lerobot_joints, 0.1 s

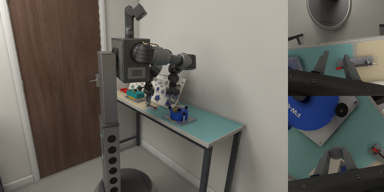R joints 80 -11 -110 80 -71 -6 110, 439 59 98, 1 -1 -100, -95 31 -1, 31. L joints 82 0 -131 137 -65 -34 -141, 248 128 94, 0 0 -100, 5 100 0, 37. Torso joints 909. Base. Camera -313 -1297 639, 33 89 -30, 94 -34 1
{"right_j1.pos": 80.5, "right_j2.pos": -11.1, "right_j3.pos": -110.0, "right_j4.pos": 79.8, "right_j5.pos": -70.9, "right_j6.pos": -6.5, "right_j7.pos": 109.8, "right_grip.pos": 29, "left_j1.pos": 82.4, "left_j2.pos": 0.0, "left_j3.pos": -130.8, "left_j4.pos": 136.7, "left_j5.pos": -65.2, "left_j6.pos": -34.1, "left_j7.pos": -141.0, "left_grip.pos": 34, "t1.pos": 909.5, "forward.pos": 0.0, "left.pos": 0.0, "turn_left.pos": 0.0}

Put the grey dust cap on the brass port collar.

{"right_j1.pos": 85.2, "right_j2.pos": -7.0, "right_j3.pos": -109.0, "right_j4.pos": 90.0, "right_j5.pos": -71.7, "right_j6.pos": -4.6, "right_j7.pos": 115.2, "right_grip.pos": 19, "left_j1.pos": 82.9, "left_j2.pos": -0.2, "left_j3.pos": -130.5, "left_j4.pos": 137.2, "left_j5.pos": -65.3, "left_j6.pos": -33.8, "left_j7.pos": -140.4, "left_grip.pos": 34, "t1.pos": 906.4, "forward.pos": 0.0, "left.pos": 0.0, "turn_left.pos": 0.0}
